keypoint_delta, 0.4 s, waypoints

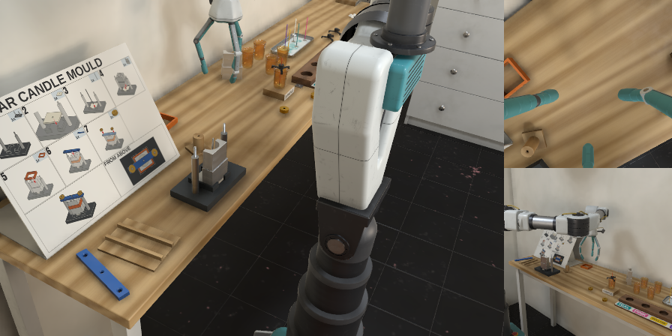R -40 575 1224, 0 100 -1, 100 0 -3, 86, tips 0 -49 200, 43 25 200, -43 25 200. Base. Camera 718, 4 59 81, 100 -6 0

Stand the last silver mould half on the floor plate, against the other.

R506510614516501563484500442t500500500i501501500m500500500
